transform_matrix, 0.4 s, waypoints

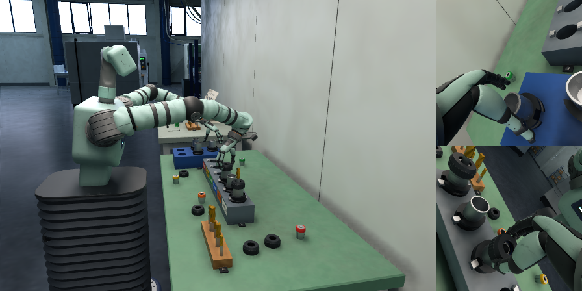R 528 -82 144, 0 0 -100, -90 -43 0, 43, tips 14 11 104, 20 67 105, 5 67 105. L 557 404 128, 0 0 -100, -85 53 0, 81, tips 13 11 103, 20 -89 104, 5 -90 105. Camera 240 -1313 576, 19 95 -26, 98 -20 1
right matrix: 0.431 -0.902 0.003 0.528 -0.902 -0.431 -0.004 -0.082 0.005 -0.001 -1.000 0.144; gripper: 0.043; thumb: 0.014 0.011 0.104; index: 0.020 0.067 0.105; middle: 0.005 0.067 0.105
left matrix: -0.535 -0.845 -0.002 0.557 -0.845 0.535 0.001 0.404 0.000 0.002 -1.000 0.128; gripper: 0.081; thumb: 0.013 0.011 0.103; index: 0.020 -0.089 0.104; middle: 0.005 -0.090 0.105

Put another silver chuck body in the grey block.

right matrix: -0.449 -0.894 0.000 0.527 -0.894 0.449 -0.003 -0.080 0.003 -0.001 -1.000 0.142; gripper: 0.028; thumb: 0.013 0.032 0.101; index: 0.019 0.055 0.104; middle: 0.005 0.055 0.102
left matrix: -0.535 -0.845 -0.002 0.557 -0.845 0.535 0.000 0.405 0.001 0.002 -1.000 0.127; gripper: 0.080; index: 0.020 -0.089 0.105
